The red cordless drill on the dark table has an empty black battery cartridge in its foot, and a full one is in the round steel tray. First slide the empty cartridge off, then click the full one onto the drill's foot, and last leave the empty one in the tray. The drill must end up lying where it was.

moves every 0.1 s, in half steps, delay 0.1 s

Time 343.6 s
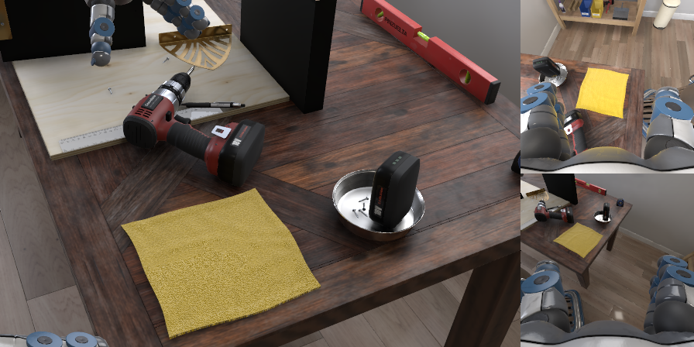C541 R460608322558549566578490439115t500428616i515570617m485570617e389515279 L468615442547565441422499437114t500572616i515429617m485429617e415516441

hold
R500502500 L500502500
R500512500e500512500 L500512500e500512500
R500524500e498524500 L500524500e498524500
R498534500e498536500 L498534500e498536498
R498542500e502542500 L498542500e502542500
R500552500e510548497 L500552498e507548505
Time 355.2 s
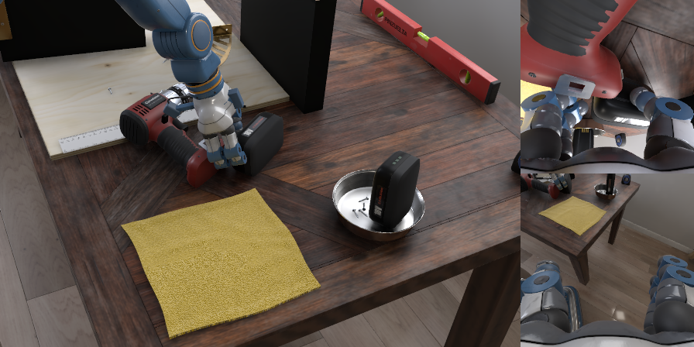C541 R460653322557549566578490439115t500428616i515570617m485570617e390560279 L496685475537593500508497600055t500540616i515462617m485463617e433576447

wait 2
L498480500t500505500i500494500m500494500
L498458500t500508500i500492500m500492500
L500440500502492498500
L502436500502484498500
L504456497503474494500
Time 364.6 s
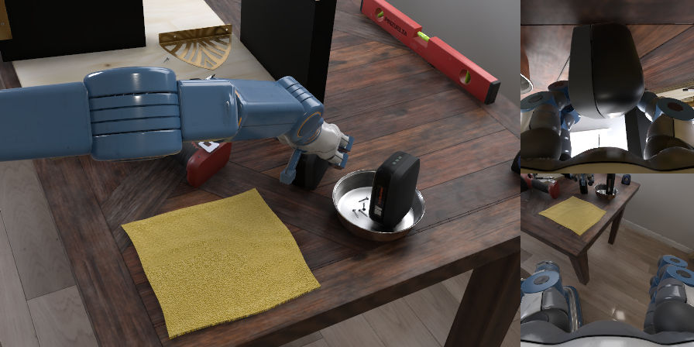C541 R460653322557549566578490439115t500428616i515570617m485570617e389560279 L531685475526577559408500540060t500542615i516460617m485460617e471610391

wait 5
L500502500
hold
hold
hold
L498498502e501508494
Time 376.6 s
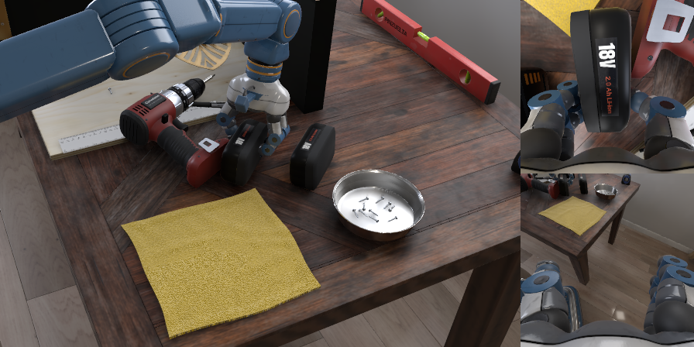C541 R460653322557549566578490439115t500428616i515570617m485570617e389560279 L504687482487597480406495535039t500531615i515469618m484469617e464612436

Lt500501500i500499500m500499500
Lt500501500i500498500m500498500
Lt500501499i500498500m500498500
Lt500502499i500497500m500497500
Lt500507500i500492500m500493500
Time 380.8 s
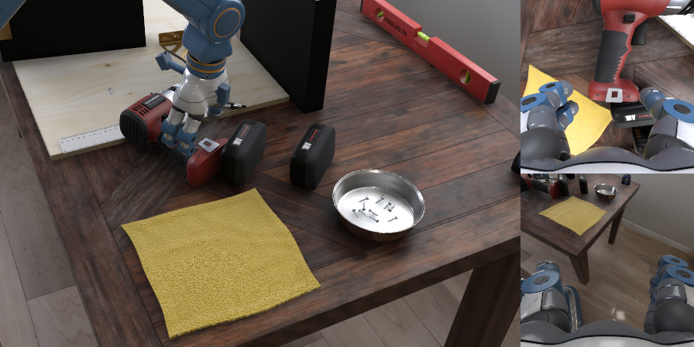C541 R460653322557549566578490439115t500428616i515570617m485570617e389560279 L481672469488599506549501587079t500551615i515450617m484450617e444570425

hold
hold
L500500500
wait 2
L498512502
L496526503
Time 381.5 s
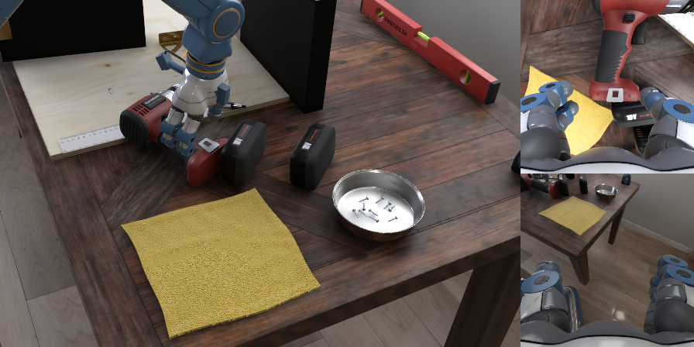C541 R460653322557549566578490439115t500428616i515570617m485570617e389560279 L481672469488599506550501587079t500551615i515450617m484450617e443570425

L496536503
L496540501e510516515
L494538501e507514519
L494534503e508514515
L494532503e510516511
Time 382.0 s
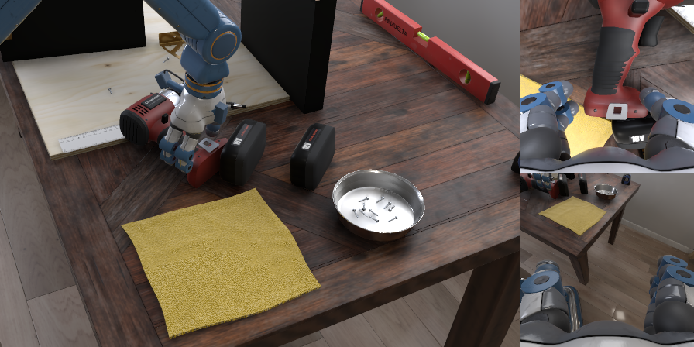C541 R460653322557549566578490439115t500428616i515570617m485570617e389560279 L480682470488599506550501587079t500551615i515450617m484450617e446574428

L496530501t500497500i500503500m500503500e508514511
L496526501i500502500m500502500e506512511
L498520502t500492500i500506500m500506500
L498510500t500498500i500501500m500501500
Lt500494500i500505500m500505500
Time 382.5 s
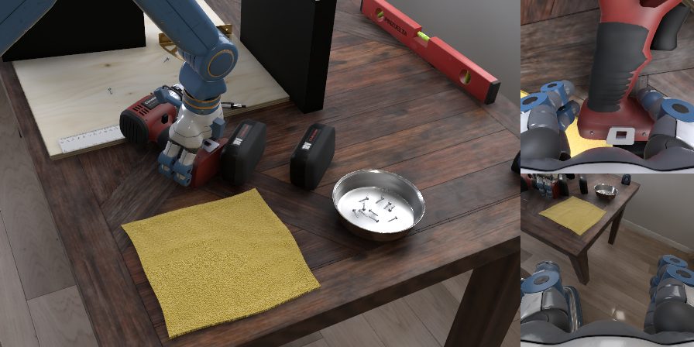C541 R460653322557549566578490439115t500428616i515570617m485570617e389560279 L479690470488599506550501587072t500547615i515453617m484453617e449578431

Lt500502500i500501500m501500500
Lt500497500i500503500m500503500
Lt500500501i500505500m500505500
hold
Li500505500m501500500
Li500505500m500499500
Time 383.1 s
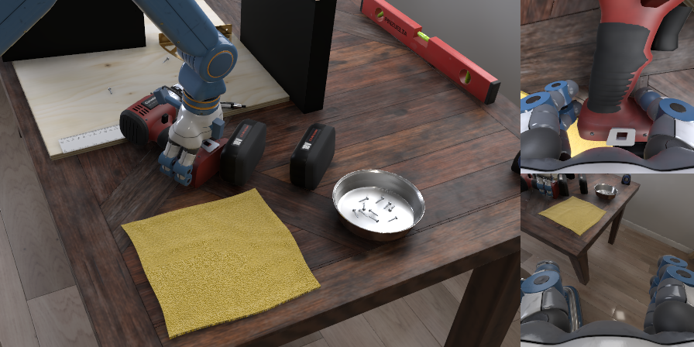C541 R460653322557549566578490439115t500428616i515570617m485570617e389560279 L479690470488599506550501587067t500546616i515457617m485455617e449578431

Li500505500
L500500502500498500500i500505500
Li500505500
L500500500i500505500
Li500505500
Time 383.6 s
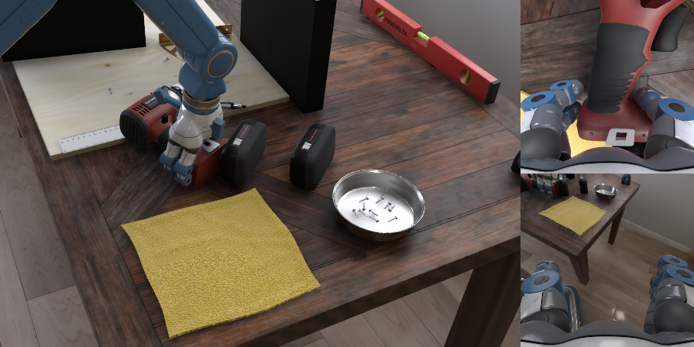C541 R460653322557549566578490439115t500428616i515570617m485570617e389560279 L479690470488599506549501587065t500546616i515463617m485454617e449578431

Li500505500
Li500505500
Li500505500
Li500505500
Li500501500
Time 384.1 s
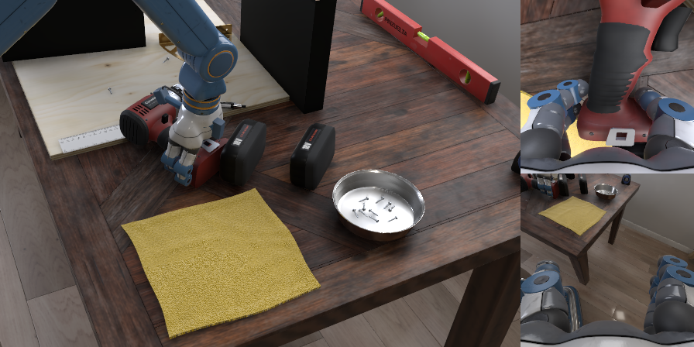C541 R460653322557549566578490439115t500428616i515570617m485570617e389560279 L479690470488599506549501587061t500546616i515470618m485454617e449578431

Lt500491498i500506497m500508499
Lt500481495i500513494m500516498
Lt500474492i500519492m500521496
Li500518492
Lt500475492i500520492m500522495
Li500520491
hold
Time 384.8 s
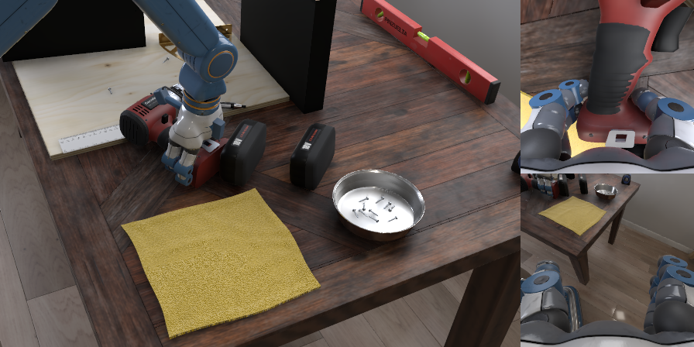C541 R460653322557549566578490439115t500428616i515570617m485570617e389560279 L479690470488599506549501587055t500542615i515472617m485456617e449578431

hold
hold
hold
L500494500
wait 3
L502494500501500496500
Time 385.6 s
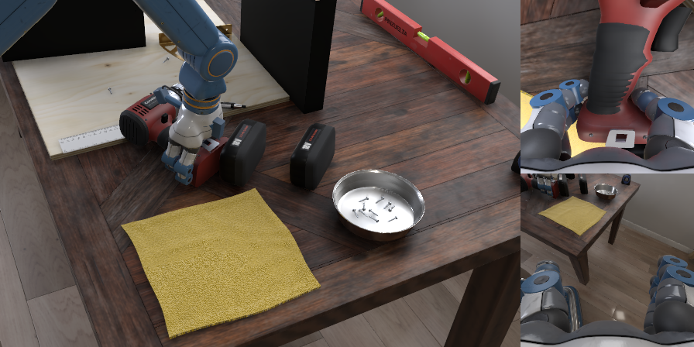C541 R460653322557549566578490439115t500428616i515570617m485570617e389560279 L479690470488599505549501587055t500542615i515472617m485456617e449578431

L502492500501500492500
L504488501501496492500e482488513
L508488503499492492500
L515492506499490494500
L517496508502488498500
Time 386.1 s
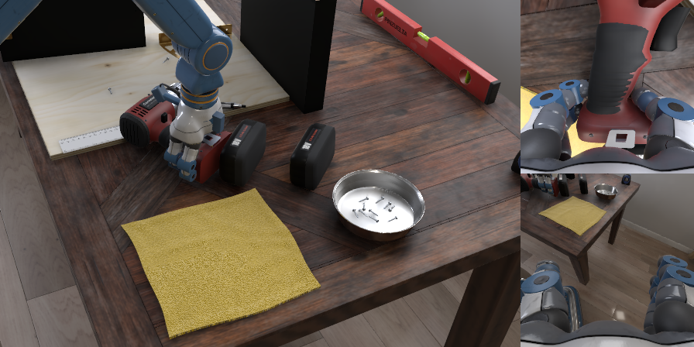C541 R460653322557549566578490439115t500428616i515570617m485570617e389560279 L481688471494600504545499589055t500542615i515472617m484456617e445576433

L518498510502486500500
L514496510502486500500
L512496511502488500500
L512496511502488500500
L511494509500490500500
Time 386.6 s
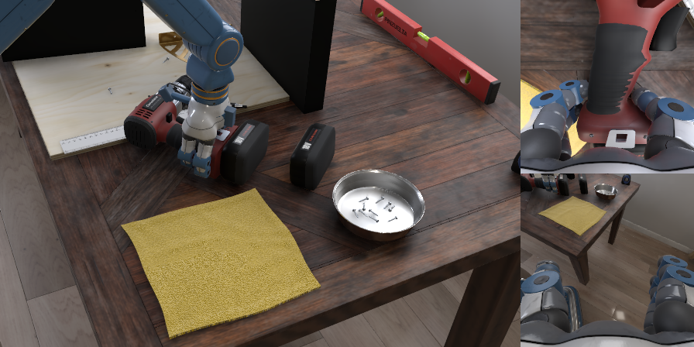C541 R460653322558549566578490439115t500428616i515570617m485570617e389560279 L485688474494600504533498594055t500542615i515472617m484457617e448579434

L507494507500494500500
L505496505502496500500
L505498505502496500500
L507498505502496500500
L507496505502496500500
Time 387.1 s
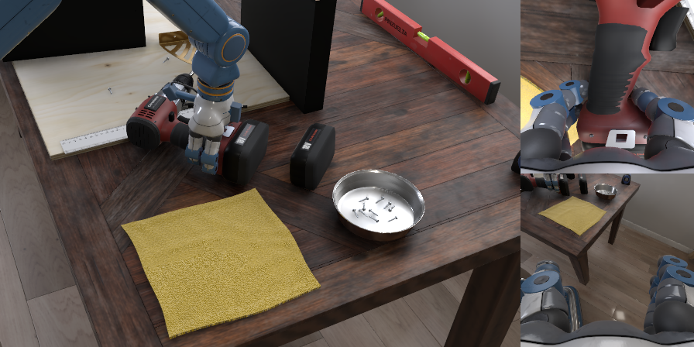C541 R460653322557549566578490439115t500428616i515570617m485570617e389560279 L487688475494600503527499596055t500542615i515472617m484457617e449581434

L505496505502496500500
L505496505502494500500m503521495
L505496503
L505496503502498502500
hold
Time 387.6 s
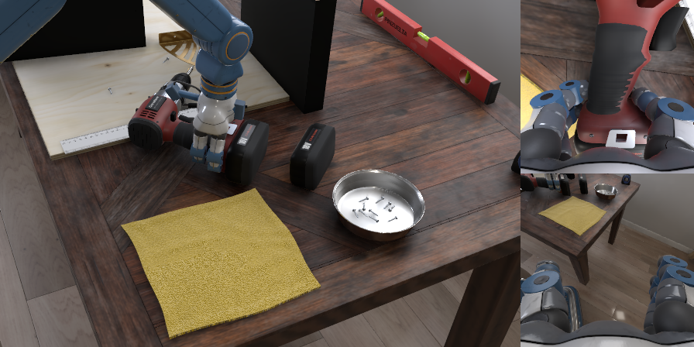C541 R460653322557549566578490439115t500428616i515570617m485570617e389560279 L488688477494600503522498598055t500542615i515472617m484457617e450582434

hold
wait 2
L500500500t500487497i500511496m501511498
Lt500500501i500501500m500501500
Lt500501500i500499500m500499500
Lt500501500i500499500m500499500
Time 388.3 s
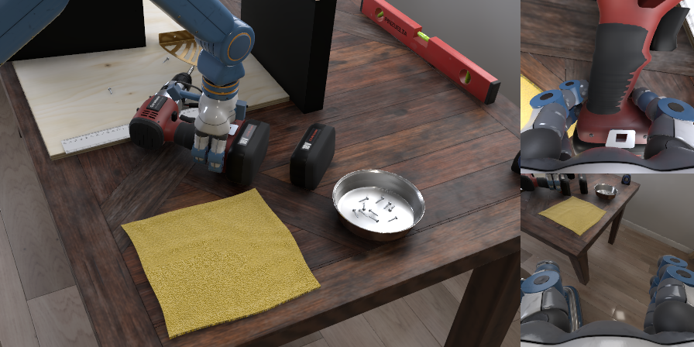C541 R460653322557549566578490439115t500428616i515570617m485570617e389560279 L488688477494600503521498598057t500543616i515471617m484456617e450582434

L498498500t500501499i500498499m500498500
Lt500502499i500498499m500498500
Lt500506500i500489500m500494500
Lt500505500i500484500m501495500
Lt500502500m501498500
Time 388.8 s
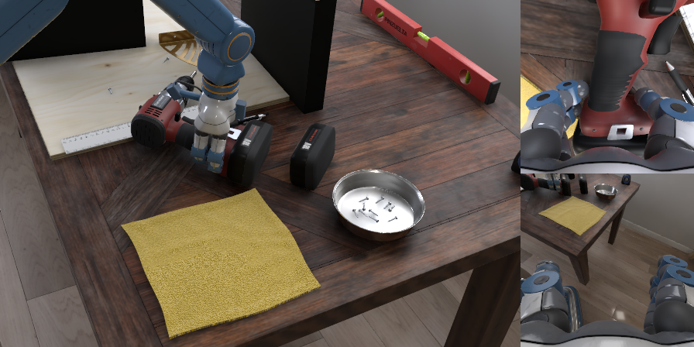C541 R460653322557549566578490439115t500428616i515570617m485570617e389560279 L488688477493600504522498598063t500546615i515468617m484453617e450582434

Lm501501500
Lt500499500i500495500m500503500
hold
hold
hold
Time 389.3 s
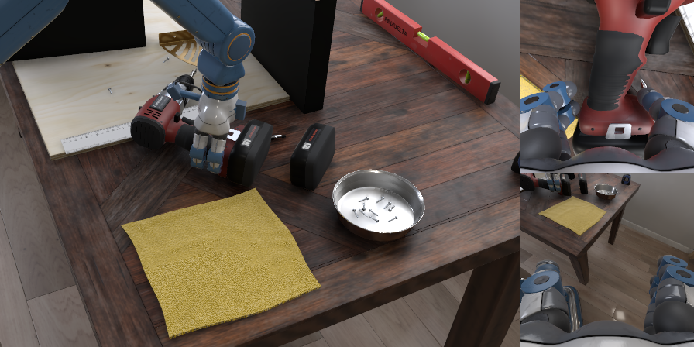C541 R460653322557549566578490439115t500428616i515570617m485570617e389560279 L488688477493600504522498598073t500548615i515454617m485452617e450582434

hold
L498500500
hold
L500500500
L500500500
hold
L500498500t500502500i500497500m500498500
L500486500t500508500i500492500m500492500
L500472500500500498500t500514500i500486500m500487500
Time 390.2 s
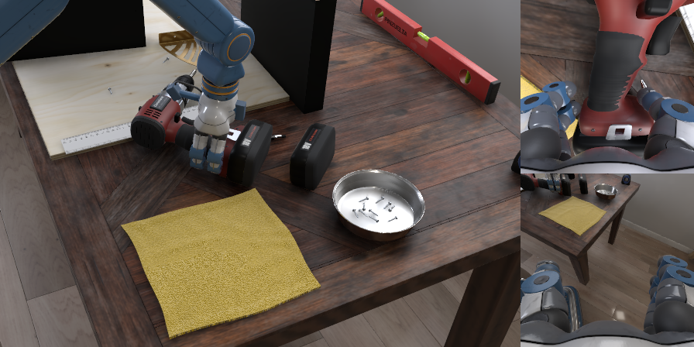C541 R460653322557549566578490439115t500428616i515570617m485570617e389560279 L488688477493600504522498598072t500548615i515453617m485453617e450582434

L500458502497502496500t500517500i500482500m500484500
L499450504497504494500t500518500i500482500m500482500
L501458506494508487500t500512500
L503472508491514479500t500506500
L506484511491516477500t500503500
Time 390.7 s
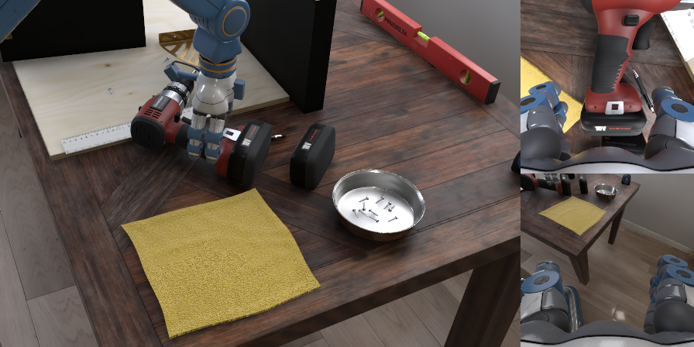C541 R460653322557549566578490439115t500428616i515570617m485570617e389560279 L488677477499600501525499597114t500569616i515432618m485432618e444576435

L505490509491516477500i500499500
L503494510489516477500
L503494510489516477500e465500537
L503494510491514479500e456502547
L503494508491512481500e447506556
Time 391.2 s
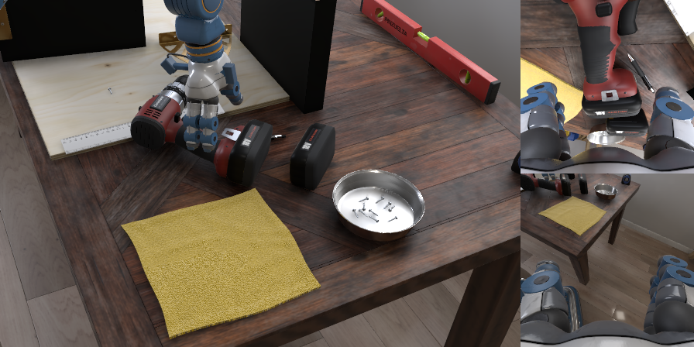C541 R460653322557549566578490439115t500428616i515570617m485570617e389560279 L490675480520598490540501592114t500572616i515429617m485429617e435574444

L503496508492512483500e442514561
L503494508494512483500e438520561
L503494508493512481500e438526559
L505494505492512483500e447528552
L505492507494510487500e457528542
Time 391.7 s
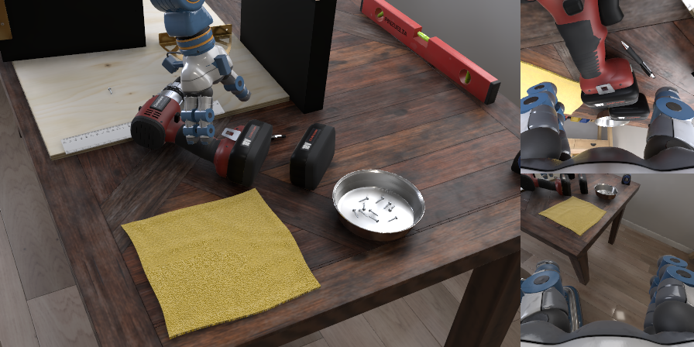C541 R460653322557549566578490439115t500428616i515570617m485570617e389560279 L490674482534592481550499586114t500572616i515429617m485429617e419578459

L503494506497506490500e471518524
L500498502497502494500
hold
hold
hold
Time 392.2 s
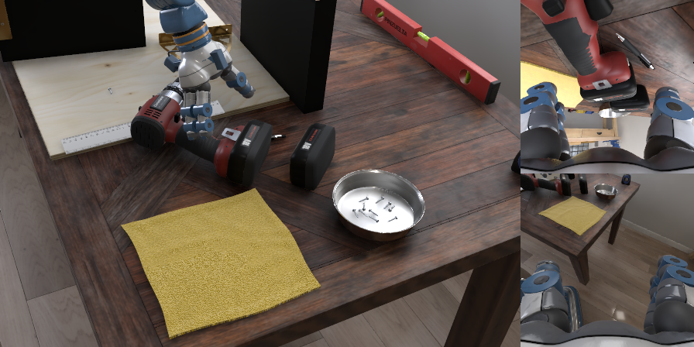C541 R460653322557549566578490439115t500428616i515570617m485570617e389560279 L491673483540588476555498584114t500572616i515429617m485429617e413582465

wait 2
L499500496503494508500t500496500i500505500m500505500e503496495
L499500494506490515500t500489500i500511500m500511500
L501502490507488521500t500488500i500512500m500512500
L498502488510484527500t500489499i500510499m500511499
L498502488510482529500t500489499i500510499m500511499
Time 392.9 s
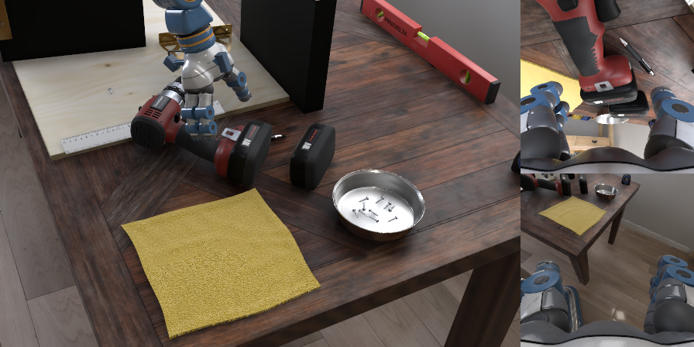C541 R460653322558549566578490439115t500428616i515570617m485570617e389560279 L491673482532593481549501587103t500564616i515438618m485438618e416580463

L498502486510482529500t500498500i500501500m500501500
L498502488512482529500t500488501i500509501m500509501
L500500488512482529500t500496500i500504500m500503500
L500502488510482529500t500492500i500507500m500507500
L499502490510482529500t500484498i500513499m500514499
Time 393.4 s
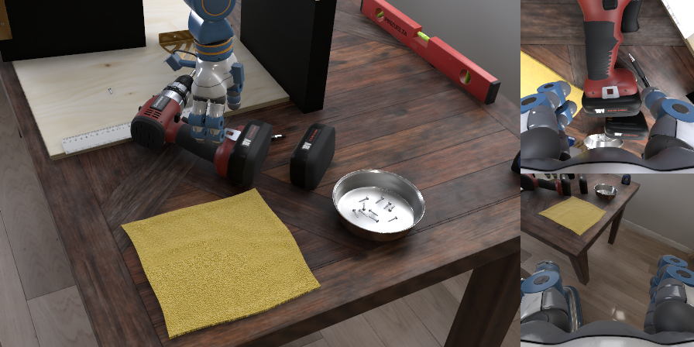C541 R460653322558549566578490439115t500428616i515570617m485570617e389560279 L491674478508600494533503594081t500552617i515448618m485448618e427578455

L499502492509486523500t500499500i500501500m500502500
L499502492506490517500t500504500i500498500m500497500
L499500496504494512500
hold
hold
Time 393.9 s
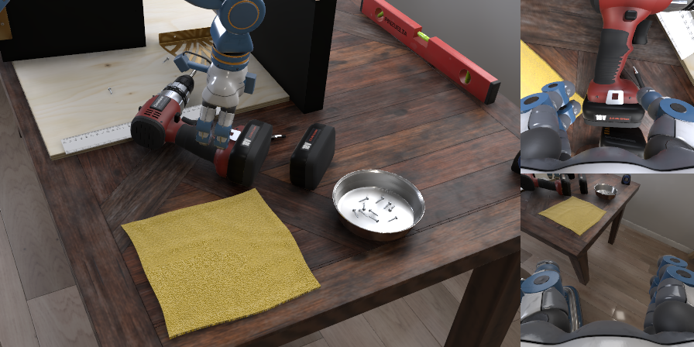C541 R460653322558549566578490439115t500428616i515570617m485570617e389560279 L491674476489599501521501598075t500549616i515451618m485452618e434581452

Lm500499500
hold
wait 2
L498514498
L496530499500502502500
L494540501
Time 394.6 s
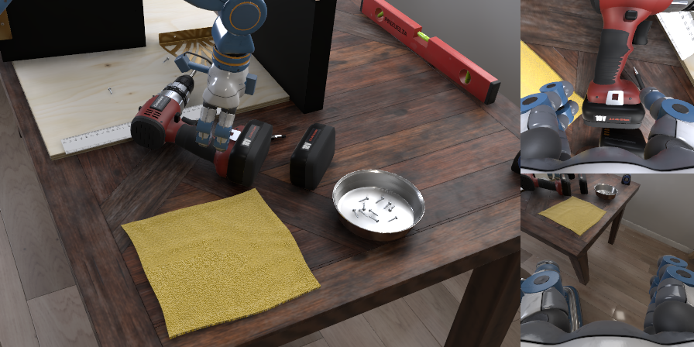C541 R460653322558549566578490439115t500428616i515570617m485570617e389560279 L491675476489599501521501598079t500552616i515450618m485449618e435582452

L496542501
L496540501
L494536501t500498500i500502500m500502500
L494530501
L496522501t500490500i500508500m500508500
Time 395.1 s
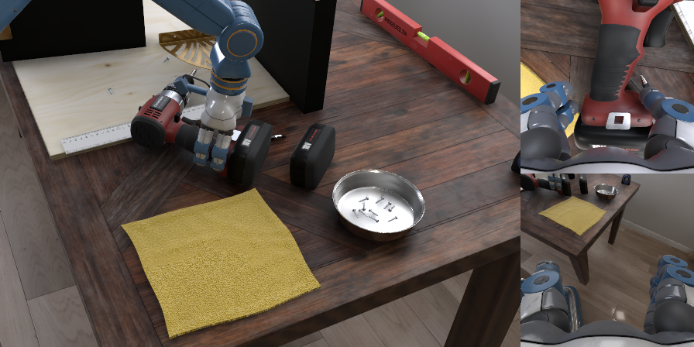C541 R460653322557549566578490439115t500428616i515570617m485570617e389560279 L490686476487599501522502598079t500552616i515450618m485450618e438587454

L498512500t500497500i500503500m500503500
Lt500492499i500506499m500506499
Lt500502500i500499500m500500499
Lt500498500i500502500m500499500
Lt500501500i500505500m500499500
Li500505500
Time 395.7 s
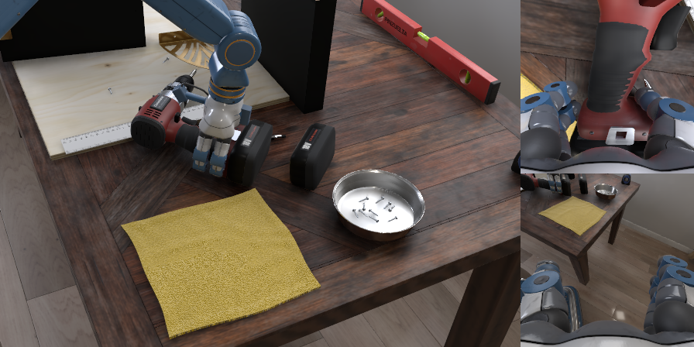C541 R460653322557549566578490439115t500428616i515570617m485570617e389560279 L489689476487599501522501598069t500546616i515455617m485453617e438588455

Li500505500
Li500505500
Li500505500
Li500505500
Li500505500
Li500505500
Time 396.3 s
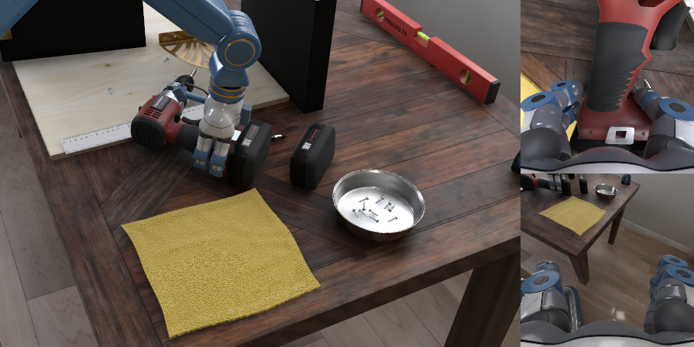C541 R460653322557549566578490439115t500428616i515570617m485570617e389560279 L489689476488599501522501598066t500546616i515463617m485453617e438588455

Li500505500
Li500505500
Li500505500
Li500505500
Lt500496500i500503499m500504500
Lt500485497i500510496m500512499
Lt500476494i500517493m500519497
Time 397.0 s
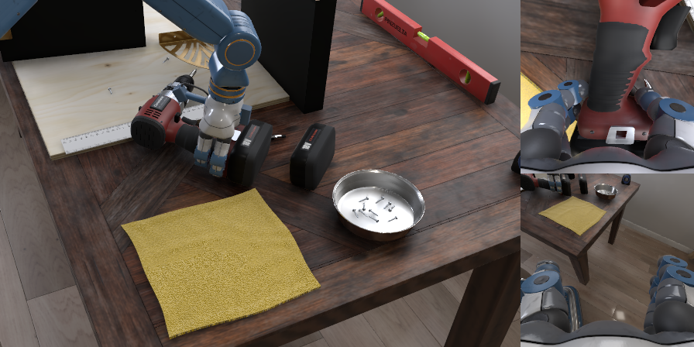C541 R460653322557549566578490439115t500428616i515570617m485570617e389560279 L489689476487599501522501598062t500546616i515469618m485453617e438588455

Lt500475492i500519491m500520496
Lt500475491i500521491m500522495
L500498498
hold
Lt500476492
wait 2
L500496500
hold
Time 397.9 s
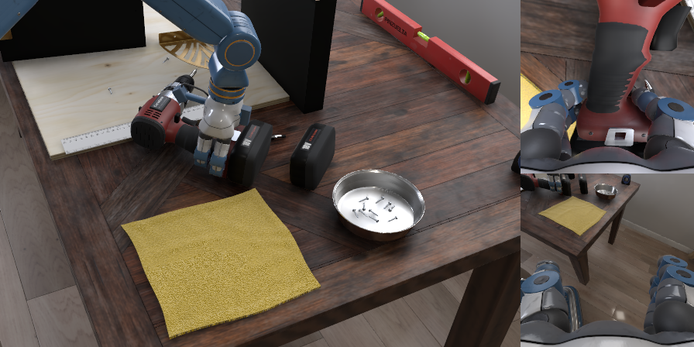C541 R460653322557549566578490439115t500428616i515570617m485570617e389560279 L489690476487599501522502598056t500542615i515471617m485456617e438588455

L500496500
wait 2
L497496496502504498500
L495494493502508498500
L490494489501510496500
L488494489501510494500
L491492491501510494500
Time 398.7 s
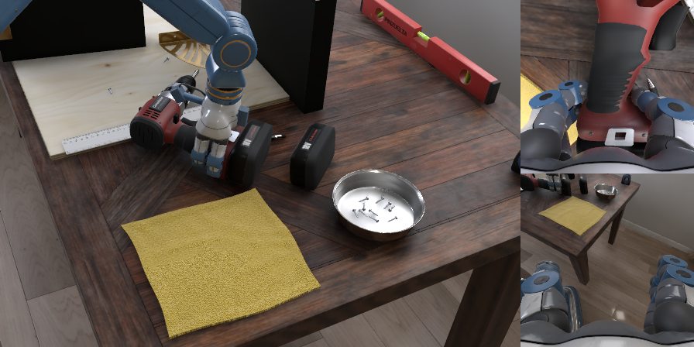C541 R460653322557549566578490439115t500428616i515570617m485570617e389560279 L488689475489599502527501596056t500542615i515471617m485456617e437586454

L493490491499510496500
L495488493500508498500
L495490495502504498500
L497494496502502498500
hold
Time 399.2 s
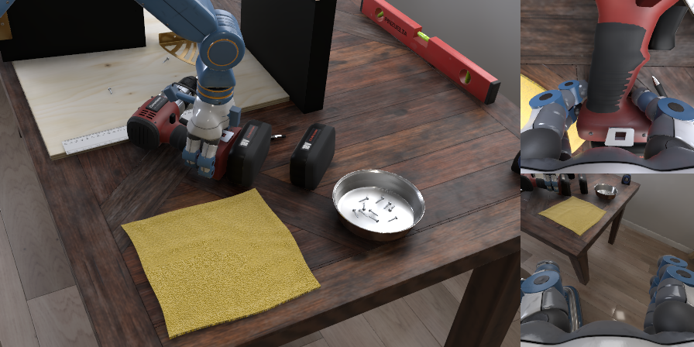C541 R460653322557549566578490439115t500428616i515570617m485570617e389560279 L486688473493600502534500594056t500542615i515470617m484456617e434583454

L500496500
hold
hold
hold
hold
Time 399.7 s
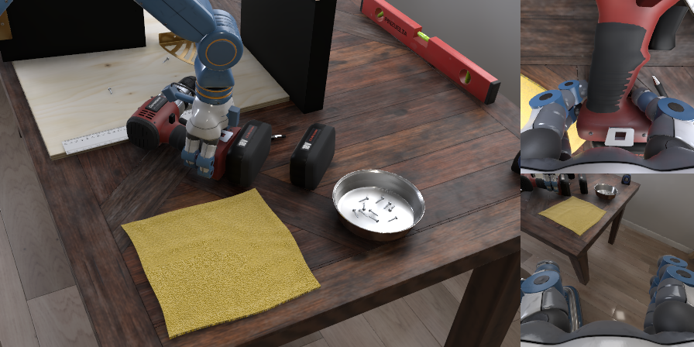C541 R460653322557549566578490439115t500428616i515570617m485570617e389560279 L486688473494600502534500594056t500542615i515470617m484456617e434582454

L502496502
L504498501502498500500
L505498503502496500500
L506498503500494500500
L506498503500494500500
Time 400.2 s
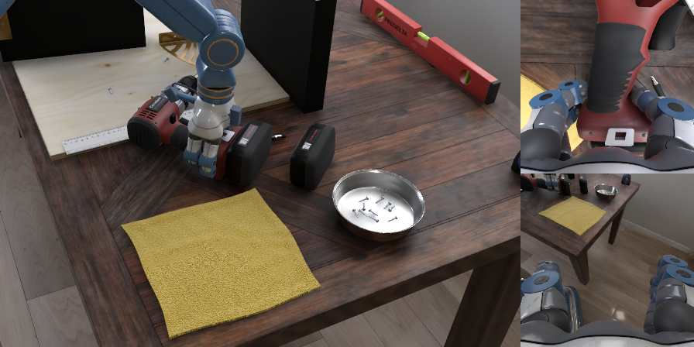C541 R460653322557549566578490439115t500428616i515570617m485570617e389560279 L487688473494600502531500595056t500542615i515470617m484456617e434583454

L506498503502496500500
L505498503502496500500
L505496503502496500500
L506496503502496500500
L506496503500496500500
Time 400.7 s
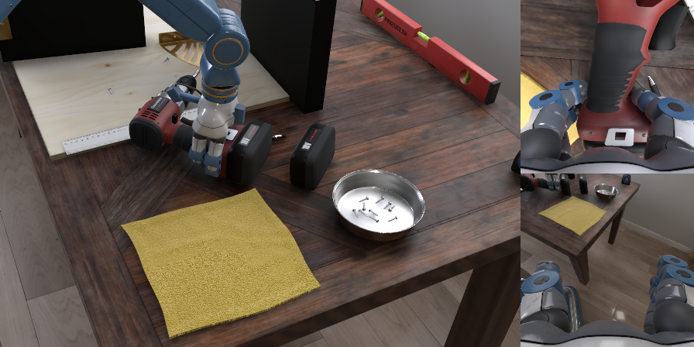C541 R460653322557549566578490439115t500428616i515570617m485570617e389560279 L488688474493600502527500596056t500542615i515470617m484456617e435584454

L504498501500496500500
L502498502
hold
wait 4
L498496500
L496496501
